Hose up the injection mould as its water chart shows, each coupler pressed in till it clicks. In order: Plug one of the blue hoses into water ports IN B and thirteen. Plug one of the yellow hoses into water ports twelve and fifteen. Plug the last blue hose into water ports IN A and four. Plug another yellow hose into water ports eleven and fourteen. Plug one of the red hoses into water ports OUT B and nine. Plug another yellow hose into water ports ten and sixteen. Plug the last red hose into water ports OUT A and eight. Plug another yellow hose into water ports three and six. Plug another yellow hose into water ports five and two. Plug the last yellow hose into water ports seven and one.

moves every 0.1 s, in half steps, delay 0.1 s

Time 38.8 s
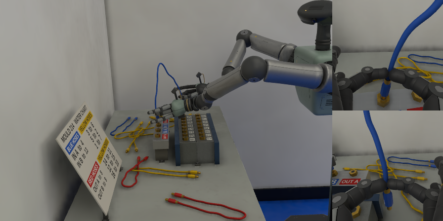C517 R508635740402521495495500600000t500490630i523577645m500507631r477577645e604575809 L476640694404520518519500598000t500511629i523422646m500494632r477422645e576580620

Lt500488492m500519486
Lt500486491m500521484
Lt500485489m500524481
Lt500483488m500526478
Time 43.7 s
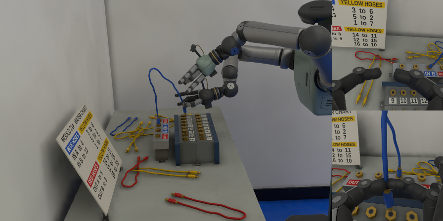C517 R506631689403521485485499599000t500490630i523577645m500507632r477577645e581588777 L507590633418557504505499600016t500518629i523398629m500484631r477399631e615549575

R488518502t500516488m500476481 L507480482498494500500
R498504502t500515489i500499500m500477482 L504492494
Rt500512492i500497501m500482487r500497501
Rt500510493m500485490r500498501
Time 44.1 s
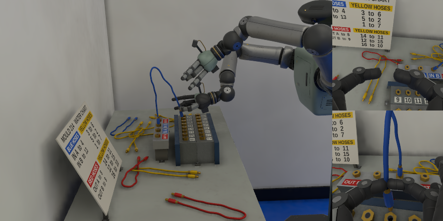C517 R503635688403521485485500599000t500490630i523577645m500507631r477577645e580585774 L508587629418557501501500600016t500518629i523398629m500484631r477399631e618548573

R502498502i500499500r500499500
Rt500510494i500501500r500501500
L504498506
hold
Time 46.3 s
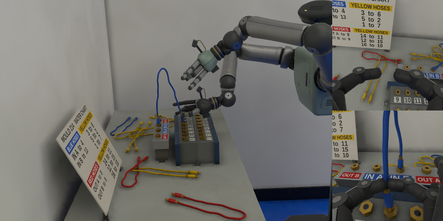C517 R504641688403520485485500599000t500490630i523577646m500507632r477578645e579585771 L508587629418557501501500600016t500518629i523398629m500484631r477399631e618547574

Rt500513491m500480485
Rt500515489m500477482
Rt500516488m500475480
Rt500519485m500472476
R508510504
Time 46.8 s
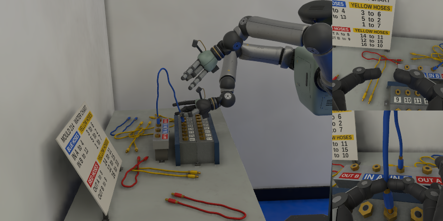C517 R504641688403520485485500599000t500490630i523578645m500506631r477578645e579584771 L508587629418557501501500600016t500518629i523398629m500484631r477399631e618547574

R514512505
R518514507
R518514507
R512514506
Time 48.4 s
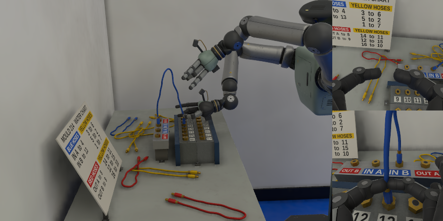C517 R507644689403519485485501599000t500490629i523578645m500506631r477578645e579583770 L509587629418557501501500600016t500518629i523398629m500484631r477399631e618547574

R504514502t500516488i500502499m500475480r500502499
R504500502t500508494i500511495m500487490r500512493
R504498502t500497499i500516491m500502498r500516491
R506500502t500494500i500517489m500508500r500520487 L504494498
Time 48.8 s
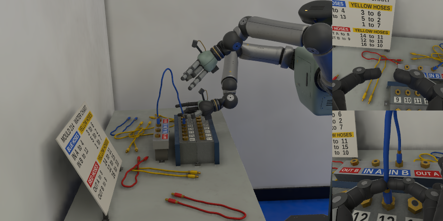C517 R507644689403521485484500599000t500490629i523585642m500507631r477584642e580584771 L508587629418558501501500600016t500518629i523398629m500484631r477399631e618547574

R522498505t500493500i500513491m500508500r500514490 L507488474500500494500
R536492511500498500500t500498500i500510492m500503500r500509493 L506484448500500488500
R541476518500494498500t500497500m500503500e516488539 L505480426499500484500
R535462529502490496500t500497500m500503500 L505478418499500482500
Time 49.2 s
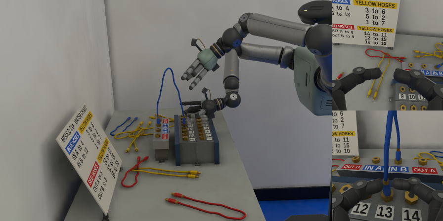C517 R512643691404521483483500599012t500484629i523601631m500514631r477601631e580584774 L509585622422562501501500600016t500518629i523398629m500484631r477399631e620548572

R533450537502486496500m500502500r500502498 L505480430501500482500
R534442543502484496500 L504486452500500488500
R536438543502484496500 L503490476500500494500
R536438543506486494500
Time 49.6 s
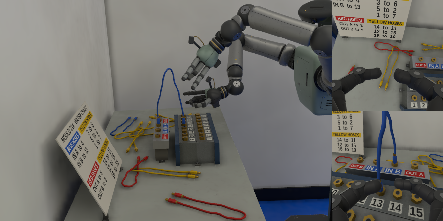C517 R519632698407524474473499596017t500482629i523602629m500516631r477601631e588573787 L509582608429570502502500600016t500518629i523398629m500484631r477399631e623549570

R536436543514488491500
R534434543520492491500
R534430543530494489500
R534428543537498487500
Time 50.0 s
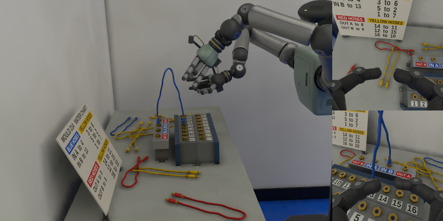C517 R526618708411533469464490593017t500482629i523603629m500516631r477601631e601563799 L509581608429571502502499600016t500518629i523398629m500484631r477399631e623548570

R534428543541500484500e553414484
R534430543543500484500e555420480
R534428543545500482500
R532430541545498480500
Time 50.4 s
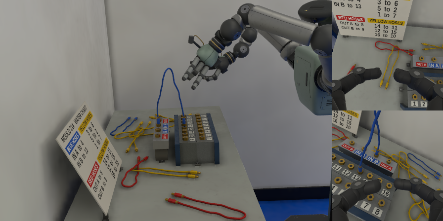C517 R534604717415550481461466585017t500482629i523603629m500516631r477601631e614547799 L510582607429571502501499600016t500518629i523398629m500484631r477399631e623548570

R532430541543496480500
R532432541541496480500
R529436537537496483500
R527446529533496483500
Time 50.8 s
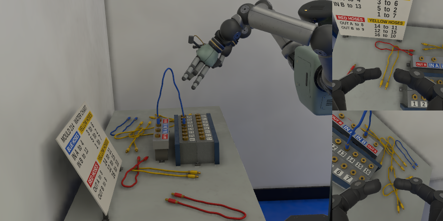C517 R540589726423564496452447570017t500482629i523603629m500516631r477601631e624536796 L509581608429571502501499600016t500518629i523398629m500484631r477399631e623548570

R521458523526496487500
R515470517518498491500e515478477
R506484512510500496500
R504494504504500498500
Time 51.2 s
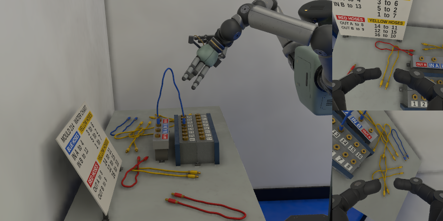C517 R544582731429570506446441560017t500482629i523603629m500516631r477601631e630530791 L509582607429571502501499600016t500518629i523398629m500484631r477399631e623548570

hold
hold
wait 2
R502500504
hold
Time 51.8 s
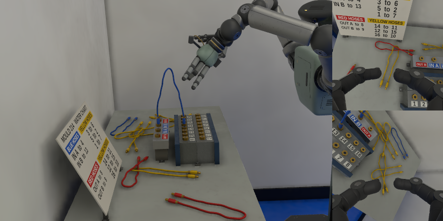C517 R544582731429571506446440559017t500482629i523603629m500516631r477601631e630529790 L509582607429571502501499600016t500518629i523398629m500484631r477399631e623548570

hold
R502498502
hold
R502498502
B503498498
B510491490
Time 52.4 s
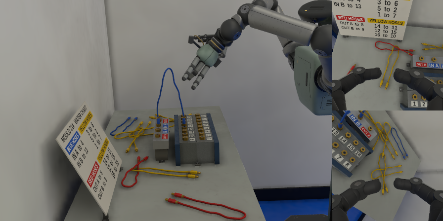C517 R544582732429571506445440559017t500482629i523603629m500516631r477601631e630530791 L509582607429571502501499600016t500518629i523398629m500484631r477399631e623548570

L500500504 B520482480
B530473470
B537465462
B543460456
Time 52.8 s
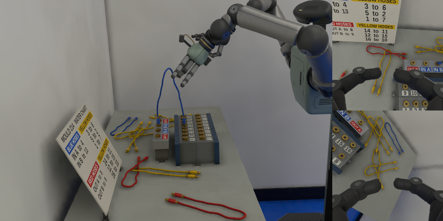C517 R540581745430570510449440562017t500482629i523603629m500516631r477601631e628530801 L498581623429570506507499600016t500518629i523398629m500484631r477399631e608548580

L502496504498500500500 B544459455
B543459456
B539463460
B534469465
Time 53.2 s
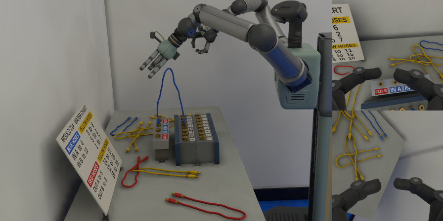C517 R529582783432571519457441568017t500482629i523603629m500516631r477601631e625530825 L472582667431571514520500598016t500518629i523398629m500484631r477399631e577548609

B525477474
L506498494 B515486484
hold
hold
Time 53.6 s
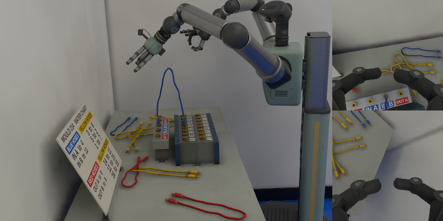C517 R526582807434571524463441572017t500482629i523603629m500516631r477601631e626530839 L460582696432571519528500596016t500518629i523398629m500484631r477399631e560548628

hold
hold
hold
hold
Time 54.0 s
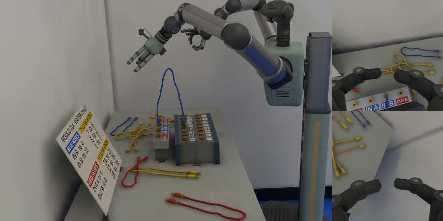C517 R528581804433570525463440571017t500482629i523603629m500516631r477601631e626530839 L461581694432571520528500596016t500518629i523398629m500484631r477399631e559548628

hold
hold
hold
hold
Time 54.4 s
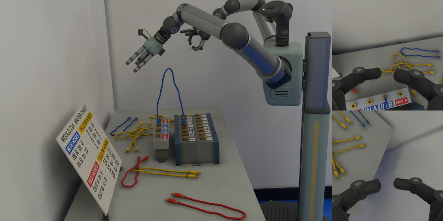C517 R527582805434571525463440571017t500482629i523603629m500516631r477601631e626530839 L460582695432571520528500596016t500518629i523398629m500484631r477399631e559548628

R498518492498500488500
R491540480493502476500e465488469
R487558470491502466500e452484452
R487570465490502460500e434494451
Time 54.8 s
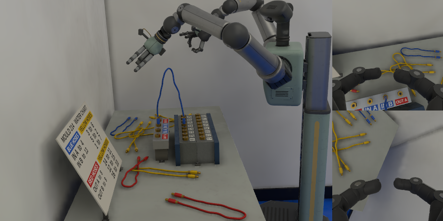C517 R526586803440577523459446573017t500482629i523603629m500516631r477601631e622528836 L460581695432571520528500596016t500518629i523398629m500484631r477399631e559548628

R485582465490502456500e418508453
R485590467490502458500e420510445
R487600472491502462500e422518453
R491604476491500466500
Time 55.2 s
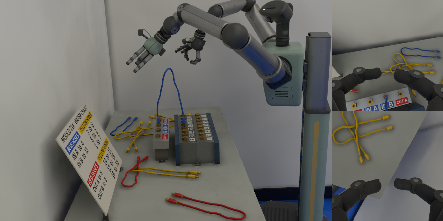C517 R523604795468593519446466577017t500482629i523603629m500516631r477601631e607528824 L460582695432571520528500596016t500518629i523398629m500484631r477399631e559548628

R493612482493500472500
R496618488493502476500
R496622492493502480500
R498622494495500484500
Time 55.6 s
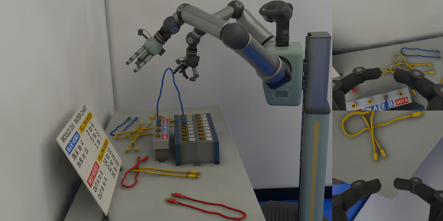C517 R521629791490599514440483578017t500482629i523603629m500516631r477601631e590538819 L460582695432571520528500596016t500518629i523398629m500484631r477399631e559548628

R500616496497500486500
R500602496498500488500
R500578498496500490500
R500554498496500494500
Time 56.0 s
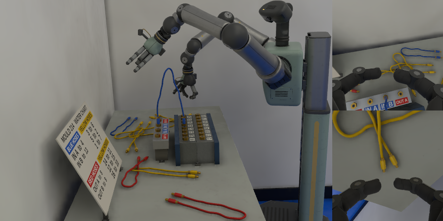C517 R520654789502599512439492579017t500482629i523603629m500516631r477601631e577551818 L460582695432571520528500596016t500518629i523398629m500484631r477399631e559548628

R502528500
R502506500500500500500
hold
hold
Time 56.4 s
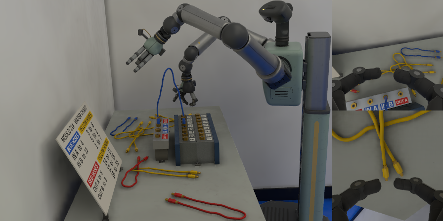C517 R520662789505599510439495579017t500482629i523603629m500516631r477601631e574556818 L460582695432571520528500596016t500518629i523398629m500484631r477399631e559548628

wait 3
R502498502
hold
hold
R506522500
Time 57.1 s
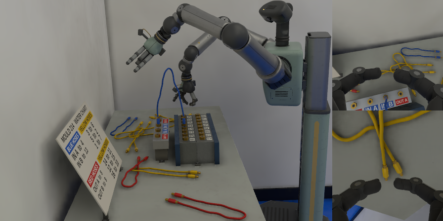C517 R520661789505599510439495579017t500482629i523603629m500516631r477601631e574556817 L460582695432571520528500596016t500518629i523398629m500484631r477399631e559548628

R508546500
R510558498
R510560498
R508554498
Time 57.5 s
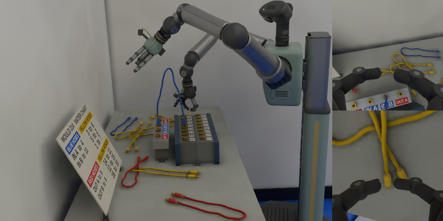C517 R521671788505599510439495579017t500482629i523603629m500516631r477601631e572561818 L460582695432571520528500596016t500518629i523398629m500484631r477399631e559548628

R504546500
R502540502
R504534502
R504520500
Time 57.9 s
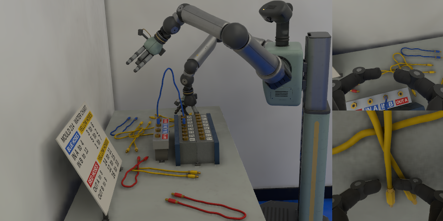C517 R521681788505599511439495579015t500482629i523603629m500514629r477601631e569568818 L460582695432571520528500596016t500518629i523398629m500484631r477399631e559548628

R506516502t500503500m500501503r500502498
Rt500506500m500499503
hold
Rm500499503
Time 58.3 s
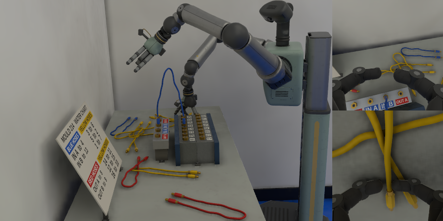C517 R521682788504599511439494579010t500485628i523603629m500512627r477600631e568568817 L461582694432571520528500596016t500518629i523398629m500484631r477399631e559548628

Rt500503501m500504504
Rt500503501
Rm500505503
Rt500503500
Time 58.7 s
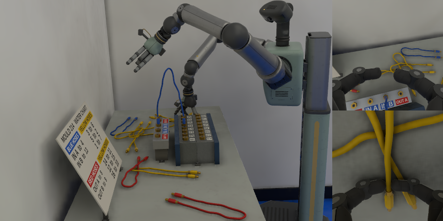C517 R521682788504599511439494579006t500489628i523603629m500513628r477600631e568568817 L461582694432571520528500596016t500518629i523398629m500484631r477399631e559548628

Rt500503500
Rt500503500
Rt500503501
R506510506t500503501m500504504
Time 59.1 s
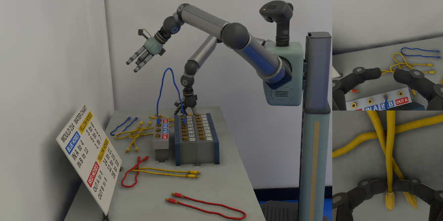C517 R521682788504599511439494579005t500491628i523603629m500514627r477600631e568569817 L461582694432571520528500596016t500518629i523398629m500484631r477399631e559548628

Rm500504503
Rt500503500
Rt500503500
Rt500503500m500503503
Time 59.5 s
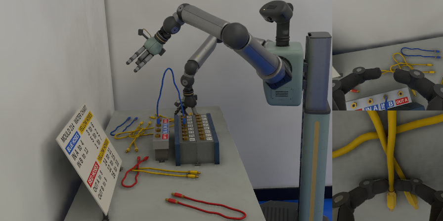C517 R521682788504599511439494579005t500493629i523603629m500516628r477600631e568569817 L461582695432571520528500596016t500518629i523398629m500484631r477399631e559548628

hold
Rt500499500m500501503r500502498
Rt500501499i500497503m500498501r500501499
Rt500503498i500494505m500495500r500497502
